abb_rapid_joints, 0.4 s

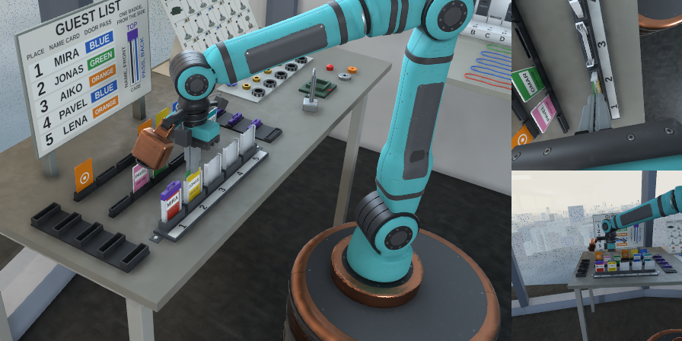R joints -41 -5 112 0 73 -44, 461 350 892, 0 0 -100, -100 9 0, 1. Camera -102 1331 1666, 32 -76 -57, -91 -42 6
MoveAbsJ [-41.1,-5.2,112.4,0.1,72.6,-43.9], vmax, fine, tool0;
g_MoveTo 0.6;

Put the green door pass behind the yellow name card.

g_MoveTo 23.6;
